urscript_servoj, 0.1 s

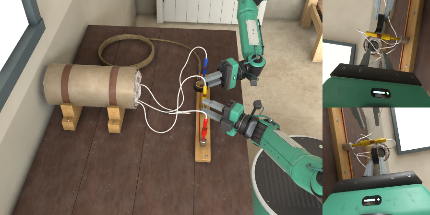R joints 59 27 -103 113 -43 -63 14, 559 47 104, 87 50 -1, 1 0 100, 16. L joints 66 57 -114 120 -62 -53 36, 557 165 102, 87 -49 1, 2 1 -100, 34. Torso joints 632. Base. Camera 628 1022 968, 6 -70 -72, -100 -8 -1
servoj([1.0226, 0.4784, -1.8011, 1.9677, -0.7587, -1.1078, 0.2482]) # right
rq_move(217) # right
servoj([1.1454, 0.9876, -1.9818, 2.0951, -1.0906, -0.9296, 0.6302]) # left
rq_move(176) # left
set_torso([0.632])
set_base([0.000, 0.000, 0.0000])

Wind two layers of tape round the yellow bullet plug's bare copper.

servoj([0.9974, 0.4841, -1.8190, 2.0217, -0.7794, -1.1603, 0.2210]) # right
rq_move(255) # right
servoj([1.1200, 1.0110, -1.9997, 2.1494, -1.1132, -0.9667, 0.6006]) # left
set_base([0.000, 0.000, -0.0004])
